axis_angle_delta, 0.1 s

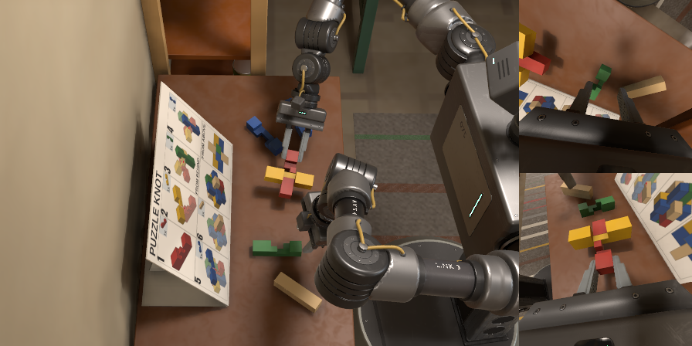R 434 -223 890, 30 69 -66, 95 -29 12, 27. L 443 3 918, 24 -7 -97, -7 99 -9, 46. Base. Camera 657 687 2440, -8 -49 -87, -99 14 1

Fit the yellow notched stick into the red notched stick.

right position: 0.0 -0.4 1.2; rotation: -0.16 -0.20 -0.97 8.8; gripper: 0.0
left position: 0.0 -0.4 -1.7; rotation: 0.21 -0.79 -0.58 9.6
base: 0.0 0.0 0.0
